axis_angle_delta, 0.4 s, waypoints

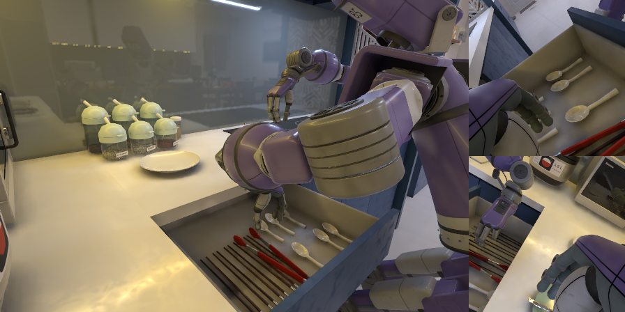R 450 93 354, -10 0 -99, 6 100 -1, 25, tips 15 27 125, 23 67 126, 6 67 126, -10 40 66. L 270 332 139, 0 0 -100, 0 100 0, 58, tips 15 -11 124, 24 -83 126, 6 -83 125, -10 -40 67. Camera -107 773 514, 72 -61 -33, -64 -77 2

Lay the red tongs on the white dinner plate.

right position: 0.0 0.0 0.0; gripper: 2.5; thumb: 0.0 0.0 0.0; index: 0.0 0.0 0.0; middle: 0.0 0.1 0.0; ring: 0.0 0.0 0.0
left position: 0.4 -2.5 -10.8; rotation: 0.05 0.17 -0.98 0.4; gripper: 5.8; thumb: 0.0 0.0 0.0; index: 0.0 0.0 0.0; middle: 0.0 0.0 0.0; ring: 0.0 0.0 0.0
